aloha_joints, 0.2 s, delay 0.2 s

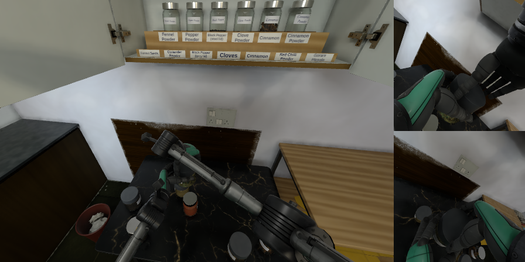R joints 45 -4 -56 78 -3 -102 79, 509 48 1059, 0 0 -100, 87 -50 0, 85, tips 15 -4 125, 21 96 125, 4 95 126, -13 89 122, -28 91 109. L joints -8 9 -21 102 -30 -16 117, 506 57 1026, 61 -74 -27, -77 -64 0, 86, tips 15 5 125, 21 -95 126, 4 -97 125, -12 -95 122, -28 -91 108. Torso joints 454. Base. Head 0 35. Camera 88 0 1529, 81 0 -58, 0 -100 0
[-0.139, 0.162, -0.362, 1.777, -0.518, -0.287, 2.044, 0.90, 0.015, 0.005, 0.125, 0.021, -0.095, 0.126, 0.004, -0.097, 0.125, -0.012, -0.095, 0.122, -0.028, -0.091, 0.108, 0.788, -0.067, -0.972, 1.354, -0.045, -1.779, 1.378, 0.89, 0.015, -0.004, 0.125, 0.021, 0.096, 0.125, 0.004, 0.095, 0.126, -0.013, 0.089, 0.122, -0.028, 0.091, 0.109, 0.454, 0.000, 0.000, 0.000, -0.001, 0.620]

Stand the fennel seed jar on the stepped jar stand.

[-0.145, 0.143, -0.355, 1.777, -0.535, -0.289, 2.041, 0.74, 0.015, -0.044, 0.123, 0.020, -0.071, 0.126, 0.005, -0.081, 0.124, -0.012, -0.091, 0.122, -0.028, -0.092, 0.108, 0.789, -0.070, -0.970, 1.353, -0.047, -1.787, 1.385, 0.73, 0.020, 0.037, 0.125, 0.019, 0.064, 0.124, 0.005, 0.079, 0.125, -0.012, 0.085, 0.122, -0.028, 0.091, 0.109, 0.454, 0.002, 0.006, -0.256, -0.001, 0.619]
